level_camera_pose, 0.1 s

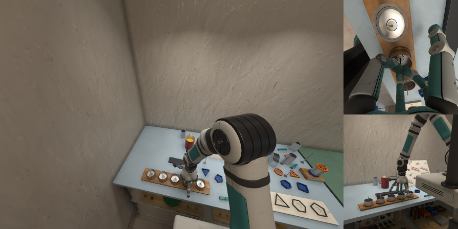R 111 810 363, 2 100 2, 98 -2 22, 0, tips 0 -7 131, 92 -30 144, 5 5 132, -6 5 132, -89 -29 145. Base. Camera 1709, 0 59 81, 100 0 0
R528702341502600502598498522000t500500500i500500500m500500500r500500500l500500500 B500500500

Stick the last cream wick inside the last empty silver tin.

Rt500505497m496495495r503496497
